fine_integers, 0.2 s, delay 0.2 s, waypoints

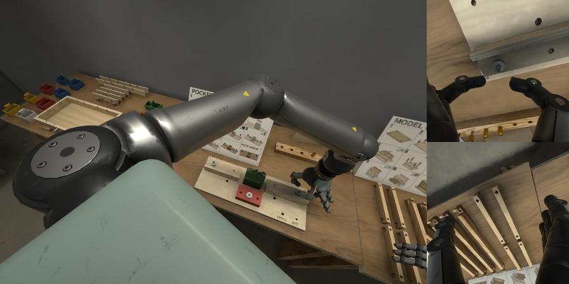R 518 -433 121, 0 0 -100, 0 100 0, 126, tips 0 -75 145, 23 74 147, 0 74 147, -23 74 147. L 539 -58 86, 0 2 -100, 0 100 2, 32, tips 0 25 129, 23 -102 130, 0 -24 131, -23 -99 132. Base. Head 42 53. Camera 111 47 733, 45 41 -80, 67 -75 0
51826,-43261,12148,-32,31405,9,12610,0,-7535,14507,2303,7367,14672,0,7368,14672,-2303,7369,14672,53939,-5765,8563,-68,31371,257,3151,0,2511,12905,2303,-10199,12962,0,-2409,13087,-2303,-9944,13199,0,0,0,7281,9182

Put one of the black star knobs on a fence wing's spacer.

51849,-43318,12097,-23,31498,-106,12610,0,-7528,14510,2303,7360,14675,0,7360,14675,-2303,7361,14675,53989,-5801,8508,-62,31382,262,5545,0,4418,14268,2303,-10129,13016,0,-4520,14403,-2303,-10243,12917,-48,-15,7,7265,9183
